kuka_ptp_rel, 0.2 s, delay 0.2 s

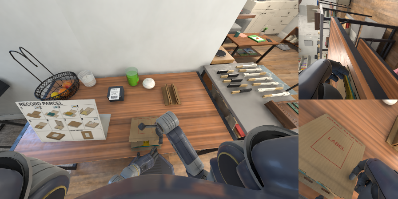R joints 2 -8 -37 125 -11 -110 30, 247 -75 111, -46 1 -89, 89 -2 -46, 41, tips 15 7 119, 15 83 119, 6 43 74, -10 40 66, -22 39 59. L joints -21 -52 -22 111 11 -9 -89, 178 1 29, 67 -3 -74, 2 100 -2, 83, tips 15 2 125, 21 -96 125, 4 -96 125, -12 -97 121, -28 -98 106. Torso joints 585. Base. Camera 102 -7 711, 57 -5 -82, -9 -100 0

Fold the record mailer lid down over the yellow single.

R: PTP_REL {A1 0.02, A2 0.33, A3 0.00, A4 0.25, A5 -0.09, A6 -0.30, A7 0.03}
R: GRIP(45.2)
R: SET_index({index_x -0.6, index_y 2.7, index_z 0.6})
L: GRIP(83.8)
